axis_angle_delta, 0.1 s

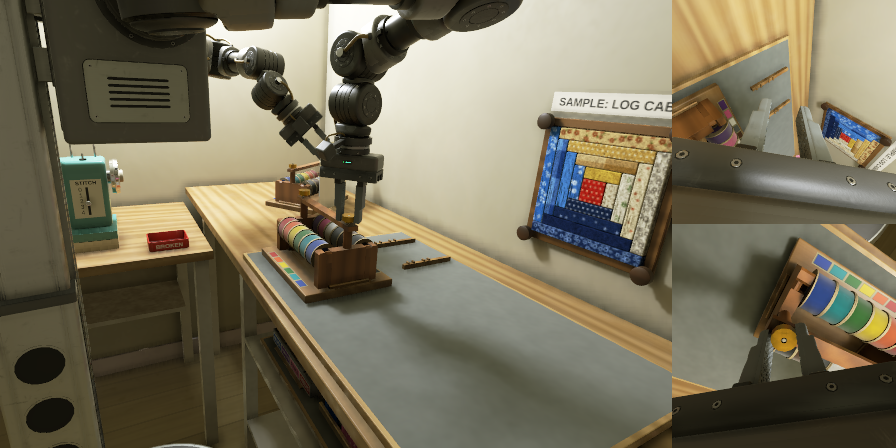R 402 -130 975, 0 0 -100, -59 81 0, 26. L 525 174 1048, 61 -36 -71, 62 -34 71, 30. Base. Camera -30 -771 1206, 51 81 -31, 85 -52 4

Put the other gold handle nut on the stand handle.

right position: 0.0 0.0 0.0; gripper: 4.1
left position: 0.0 0.0 0.0
base: 0.0 0.0 0.0
